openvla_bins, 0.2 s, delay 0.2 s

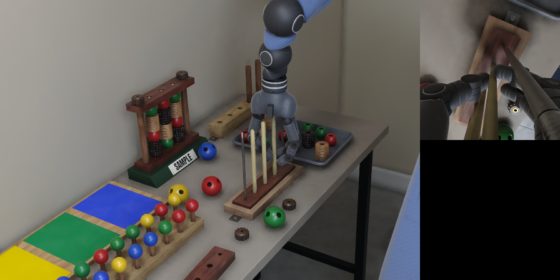R 156 35 1547, 2 88 47, 95 12 -27, 7, tips 0 -9 174, 15 13 174, -15 27 178. Base. Camera 840, -7 -89 -46

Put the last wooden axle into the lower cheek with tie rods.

126 102 115 128 128 128 21 128 125 129 128 131 129 128 131 128 128 128 128
